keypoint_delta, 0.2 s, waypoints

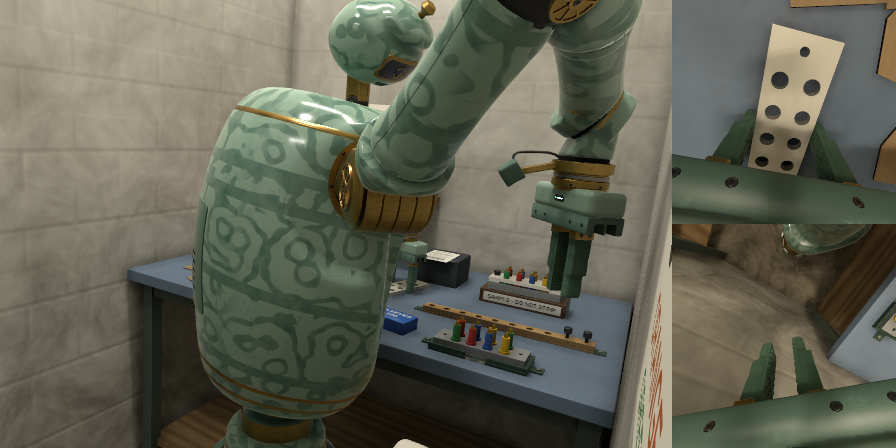R 294 173 632, -1 100 0, -20 0 98, 19. L 192 389 1305, -1 100 1, -66 -2 76, 56. Base. Camera 1203, 1 18 98, 100 -7 0

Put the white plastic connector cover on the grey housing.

R500500500 L500499500510501488489500511 B500500500
